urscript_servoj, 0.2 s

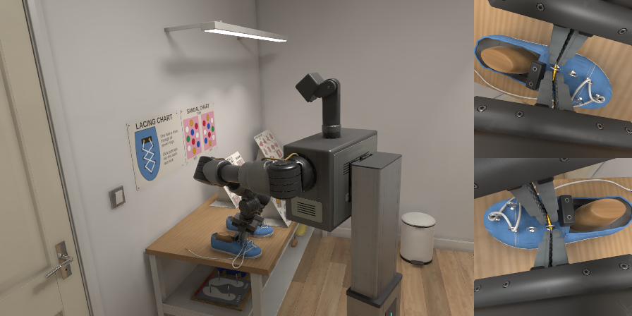R joints 71 23 -105 88 -30 -1 32, 523 -10 67, 7 62 -78, 88 32 34, 2. L joints 87 0 -124 99 -54 -31 -65, 506 23 76, 39 -9 -92, -88 -33 -34, 5. Torso joints 846. Base. Camera -528 1070 852, 68 -69 -25, -73 -68 -7
servoj([1.2400, 0.3974, -1.8379, 1.5352, -0.5290, -0.0208, 0.5579]) # right
rq_move(250) # right
servoj([1.5213, 0.0064, -2.1664, 1.7291, -0.9433, -0.5471, -1.1372]) # left
rq_move(244) # left
set_torso([0.846])
set_base([0.000, 0.000, 0.0000])

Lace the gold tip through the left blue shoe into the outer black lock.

rq_move(254) # right
servoj([1.5210, 0.0059, -2.1664, 1.7277, -0.9431, -0.5463, -1.1380]) # left
rq_move(209) # left
set_base([0.000, 0.000, -0.0001])
